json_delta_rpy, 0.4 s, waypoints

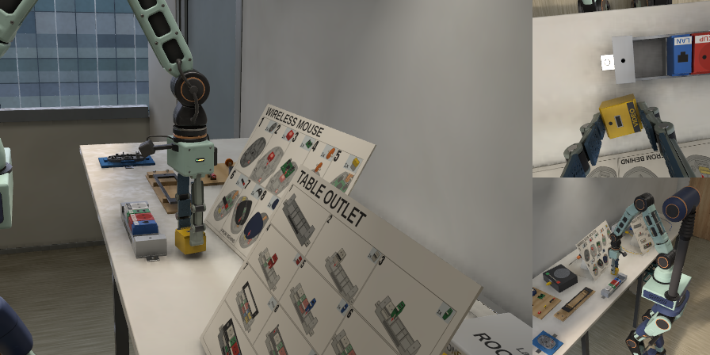R 424 -42 50, 0 0 -100, -16 99 0, 50. Base. Camera 142 -1212 502, 34 90 -27, 94 -34 3

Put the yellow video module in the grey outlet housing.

{"arm": {"position": {"x": -11.6, "y": 7.2, "z": 61.3}, "rotation": {"roll": 0.0, "pitch": -0.3, "yaw": 8.3}, "grip": 0.29}, "base": {"forward": 0.1, "left": 0.0, "turn_left": 0.0}}
